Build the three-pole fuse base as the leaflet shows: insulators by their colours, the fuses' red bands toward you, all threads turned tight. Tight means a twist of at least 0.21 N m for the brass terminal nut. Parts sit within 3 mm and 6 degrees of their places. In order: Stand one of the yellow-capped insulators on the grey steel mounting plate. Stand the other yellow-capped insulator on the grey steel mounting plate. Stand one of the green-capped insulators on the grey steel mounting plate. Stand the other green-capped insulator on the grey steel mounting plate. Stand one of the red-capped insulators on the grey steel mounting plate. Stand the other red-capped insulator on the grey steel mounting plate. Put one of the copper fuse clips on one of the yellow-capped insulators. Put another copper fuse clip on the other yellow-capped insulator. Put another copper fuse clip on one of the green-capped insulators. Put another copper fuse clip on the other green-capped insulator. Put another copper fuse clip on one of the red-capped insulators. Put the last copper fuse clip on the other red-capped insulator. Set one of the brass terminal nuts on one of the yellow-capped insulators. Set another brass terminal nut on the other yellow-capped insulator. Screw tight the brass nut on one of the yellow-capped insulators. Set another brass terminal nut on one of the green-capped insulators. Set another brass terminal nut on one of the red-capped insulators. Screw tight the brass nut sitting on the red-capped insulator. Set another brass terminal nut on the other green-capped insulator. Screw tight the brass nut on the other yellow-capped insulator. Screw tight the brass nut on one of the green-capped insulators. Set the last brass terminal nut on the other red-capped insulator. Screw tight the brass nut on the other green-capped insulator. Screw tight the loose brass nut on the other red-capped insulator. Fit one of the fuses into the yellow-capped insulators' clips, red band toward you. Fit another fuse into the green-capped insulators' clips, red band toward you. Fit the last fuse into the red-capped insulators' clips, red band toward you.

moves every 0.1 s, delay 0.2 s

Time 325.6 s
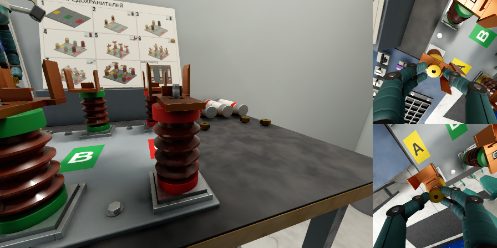C517 R430494266500600500598500481018t500483645i512518646m488517647e495444300 L411494326500600500573500432029t500524646i512478646m488477647e398447254

R500504500 L500500500500472500500
hold
hold
hold
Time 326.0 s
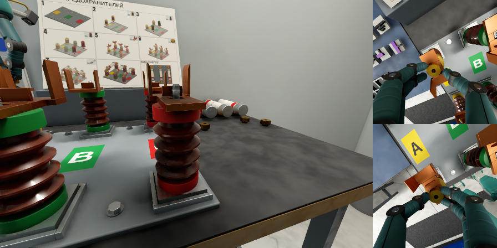C517 R430497266501600500598499481018t500483645i512518646m488517647e495446301 L411494327501600500597499477029t500524646i512478646m488477647e398447254

R500503500 L500501500500480501500
R500506500t500507498i500494498m500494498 L500503501500460501500t500495500i500503501m500505500
Rt500502499i500498499m500498499 L500503501500453500500t500494500i500504501m500506500
R500500500t500499500i500501500m500501500 L500503500500457500500i500505500e500496499
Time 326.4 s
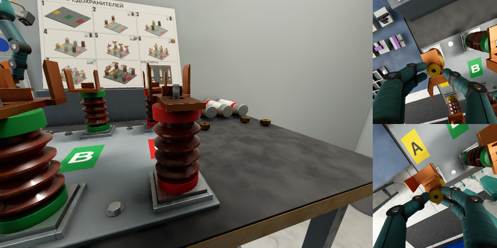C517 R430497266501600500598499481018t500483645i512518646m488517647e495446301 L411495327500600500600500497029t500524646i512478646m488477647e398447254

Rt500498500i500502500m500503500 L500501500500475500500t500496500i500506500m500501500
R500498500t500497500i500504500m500504500 L500500500500498500500t500496498i500503498m500504498
R501489500t500496500i500504500m500504500 L500500500500525500500t500493497i500504498m500506497
R503479503m500504500 L500500499500548500500i500504498
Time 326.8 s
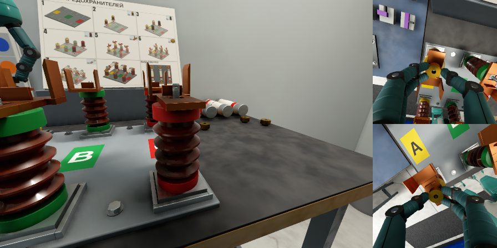C517 R430498266501600500598499481021t500480646i512520646m488519647e495446301 L411496327500600500590500544020t500519646i512482647m488481647e398445254

R513470513t500496500i500503500m500504500 L500499499500558500500t500492497i500505498m500506498
R525466524t500497500 L500499500500559499500i500505499
R537472535e539483529 L500499500500559499500
R545482543e549484533 L500499500500560500500
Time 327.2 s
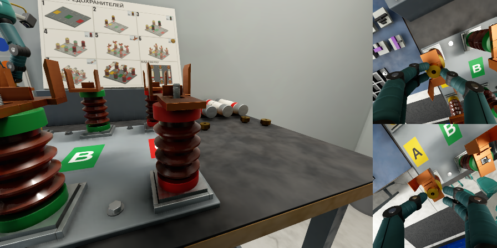C517 R434488270500600500598500481030t500476646i512523646m488523647e497442302 L411496327500600500597500476019t500518645i512482646m488482646e398447254

R549490547500501500500e554490533 L500499500500560500500
R549496548 L500499500500555499500t500494498i500503499m500504499
R549497548 L500498500500533499500t500498500i500501500m500501500
R549498547 L500498500500505500500t500501500i500499500m500499500
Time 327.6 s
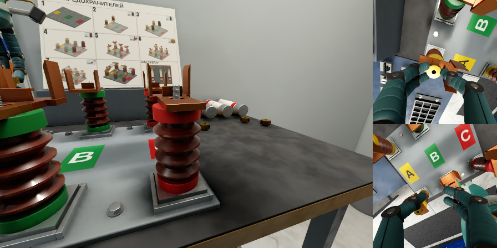C517 R453481289499600500598500481032t500475646i512524646m488524647e517436316 L411496326500600499543499410019t500518645i512482647m488482646e398448254

R550498547e558497513 L501496500500475501500t500502500i500498500m500498500
R550499548500501499500e558494507 L501496500500452501500t500503500i500496500m500497500
R550502548e555503505 L501498500500443500500t500503500i500496500m500497500
R549507547e552510503 L500500501500441500500t500503500
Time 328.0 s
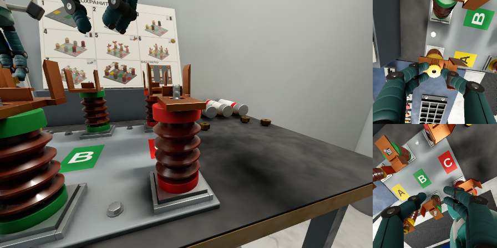C517 R474480310499600500598501480032t500475646i512524646m488524647e542437325 L411495326500600500550500413022t500520646i512481647m488481647e398448254

R547513546e549512500 L500502501500440500500
R545519544500501499500e542513498 L500503500500441500500t500494500i500505500m500505500
R541525539e536515497 L500502500499441500500t500494500
R535532534e532515496 L500502501499445500500t500494500i500506500m500505500e502495500
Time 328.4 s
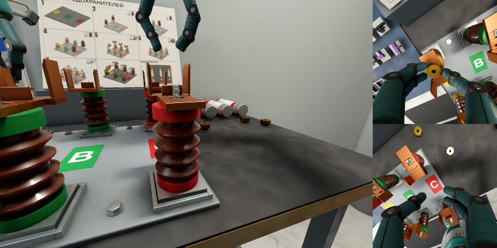C517 R496484330500600499598500480032t500475646i512524646m488524647e566440327 L411495327500600500599500484028t500523646i512478647m488478647e398447254

R530541529e527516496 L500502501500467501500t500498499i500501499m500501499
R525548525 L500500500500496501500t500495497i500503498m500504498
R518554518 L500501499500526500500t500493497i500505498m500505498
R511554512 L500500499500548499500
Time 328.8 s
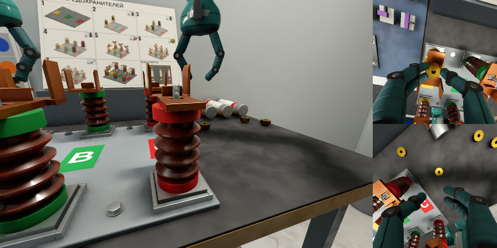C517 R510500344500600499598500479032t500475646i512524646m488524647e581447325 L411496327500600500590500544020t500518646i512481647m488481647e398445254

R506544505 L499499499500557499500m500505499
R502529502 L500500499500555500500
R500515500 L500500500500535500500t500493498
L500500500500513500500
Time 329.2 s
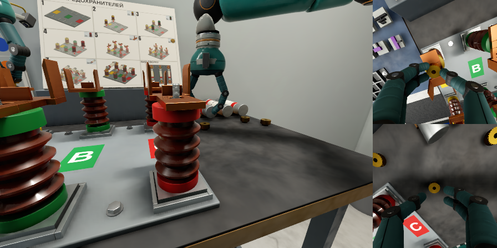C517 R515520349500600499598500479032t500475646i512524646m488524647e585456325 L411496327500600499597499477018t500518645i512482646m488482646e398447254

Li500505498m500505498
hold
R500501500 L500500500500503500500m500506498
R499508501500501500500 L500499500500524500500t500493497
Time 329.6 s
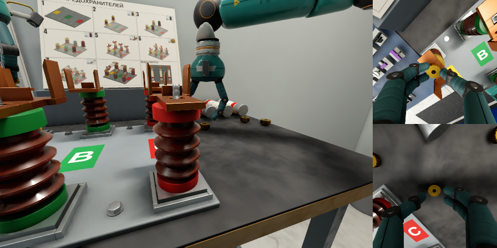C517 R515523349500600500598500479032t500475646i512524646m488524647e585457325 L411496326500600500590500456018t500517645i512482646m488482646e398447254

R498515501t500505500i500496500m500496500 L499499500500547499500t500492497
R499515501m500495500 L499500500500557499500i500506498
R499511501t500505500i500496500m500495500 L500500500500554500500t500494498i500504499m500504499
R499507500t500505500i500496500m500495500 L500499500500532500500t500498500i500501500m500501500
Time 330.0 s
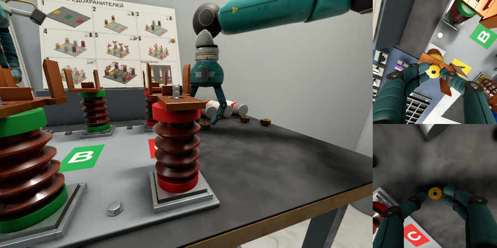C517 R514527349500600499598500478029t500477646i512523646m488523647e584459326 L411496326500600499561499420018t500517645i512482646m488482646e398448254

R500503500t500505500i500496500m500495500 L500498501500505500500t500501500i500499500m500499500
Rt500505500i500496500m500495500 L501497501500475500500t500502500i500498500m500498500e501495498
Rt500502499i500499500m500499499 L501496500500457500500t500503500i500496500m500496500
Rt500506497i500497498m500496498 L500497500500467500500
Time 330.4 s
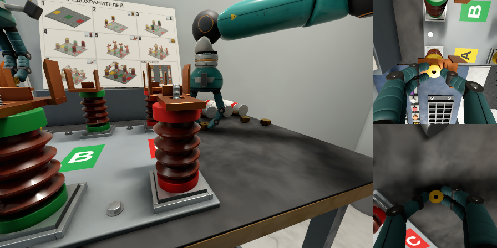C517 R514529349500600500598500478020t500481646i512519647m488518647e584460326 L411495326500600499533499406020t500519646i512482646m488482647e398449254

Rt500509496i500494498m500493497 Lt500503500m500498500
Rt500510496i500493497 Lm500499500
Ri500493498m500492498 L500500500500500500500t500502500
R500499500 L500500500500496500500m500499500
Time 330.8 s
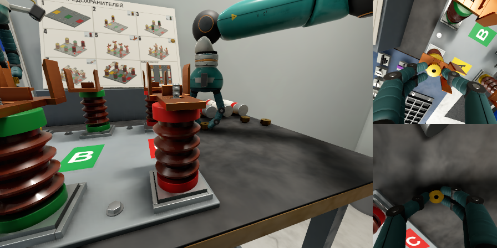C517 R514529349500600500598500478018t500483645i512518646m488518646e584460326 L411494326500600500566499424026t500522646i512478646m488478647e398447254

R499494499 L500501500500475500500
R498486497e500490499 L501501500500453501500
R496475491500502500500 L500501500500443501500
R494465485500503500500 L500502500500441500500t500495500i500504500m500504500
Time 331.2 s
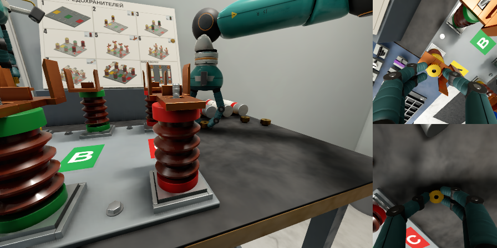C517 R514528349500600500598500478018t500483645i512518646m488518647e584460326 L411494327500600500583499444028t500523646i512478646m488478647e398447254

R492461481500504501500 L500503500500441500500t500494500m500505500
R491460480500504501500 L500503501500445500500i500505500m500505500
R488461476500503500500 L500501501500467500500t500496500i500505500m500505500e501496500
R483462470500502500500 L500501500500495500500t500497498i500502499m500502499
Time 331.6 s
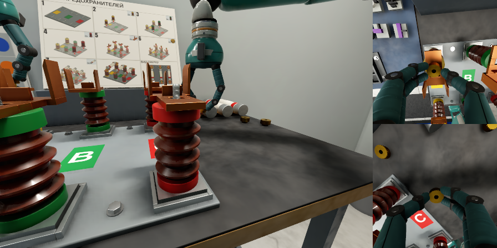C517 R511513342499600500596501473018t500483645i512518646m488518647e584454325 L411495327500600500596500527021t500519646i512481646m488481647e398447254

R475465463500500500500 L500500499500526500500t500493497i500504498m500504498
R468467456500498500500 L500500499500548500500t500491497i500506498m500505498
R463472452499496500500e461483505 L500500499500557500500t500493498i500505499m500503499
R461476449499495500500e455481503 L500500500500559500500i500505499m500504499
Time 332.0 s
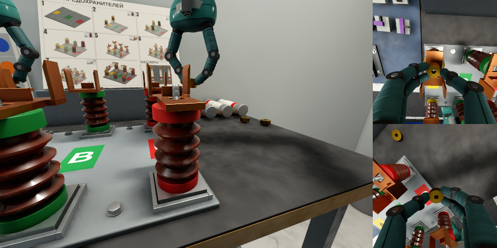C517 R502497328499600500596501472018t500483645i512518646m488518647e579447326 L411496327500600500598500519019t500518645i512481646m488482646e398446254

R462481447500495499500 L499500500500560499500
R462484446500496500500 L499500500500560499500
R463492445 L499500500500559500500
R464498444499498501500 L500500500501555500500t500495498i500504499m500503499
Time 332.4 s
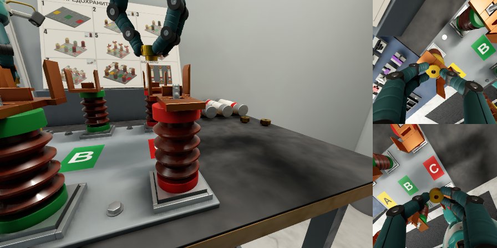C517 R486487305500600501598500479018t500483645i512518646m488518647e559440327 L411496326500600499577499436018t500517645i512482647m488482646e398448254

R464508448 L500499500500533499500t500498500i500501500m500501500
R464516455499499500500e449497485 L500498501500505500500t500501500i500499500m500499500
R472518469500499500500 L501497501500475500500t500502500i500498500m500498500
R482514481 L501496500500456500500t500503500i500496500m500496500e501493499
